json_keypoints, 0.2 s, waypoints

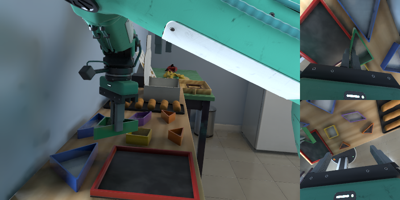R 532 -252 282, 0 0 -100, 0 -100 0, 110. L 565 15 97, 0 0 -100, 84 -55 0, 5. Base. Camera 295 572 325, 31 -92 -25, -94 -33 5
{"right": {"points": [531.8, -252.0, 402.5, 531.6, -186.8, 282.6, 531.5, -316.8, 282.4]}, "left": {"points": [565.0, 15.4, 217.3, 576.0, 8.4, 97.4, 554.9, 22.2, 97.3]}, "base": [0.0, 0.0, 0.000]}

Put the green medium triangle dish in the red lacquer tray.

{"right": {"points": [531.8, -251.3, 402.6, 531.7, -186.2, 282.7, 531.7, -316.2, 282.6]}, "left": {"points": [538.4, 17.1, 207.3, 547.1, 11.4, 87.4, 530.0, 21.7, 87.3]}, "base": [-0.1, 0.7, 0.000]}
